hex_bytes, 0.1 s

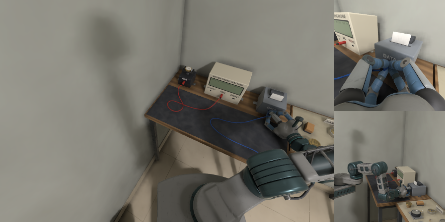R 587 669 497, -10 17 98, 75 66 -4, 3, tips 0 -14 154, 8 0 156, 0 8 156, -16 0 156. Base. Camera 1515, 0 79 61, 100 0 0

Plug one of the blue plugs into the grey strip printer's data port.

7F87FE7F4800800800FFF80077A8728C08008F38008CB8F27358008E6800800800
